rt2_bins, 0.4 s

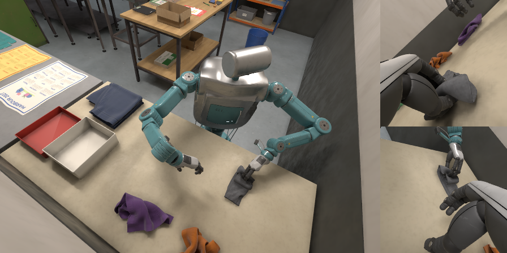R 580 -189 916, 0 0 -100, -7 100 0, 59, tips 15 10 124, 21 84 125, 4 84 125. L 535 108 823, 35 -31 -88, -67 57 -47, 7, tips 16 -40 123, 20 -61 124, 4 -62 125. Base. Camera 928 -207 1684, -62 0 -79, -9 99 7

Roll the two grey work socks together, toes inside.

0 128 128 128 128 128 128 97 128 128 128 128 128 128 128 128 128 128 129 140 156 160 137 255 128 127 128 128 129 128 128 128 128 128 128 128
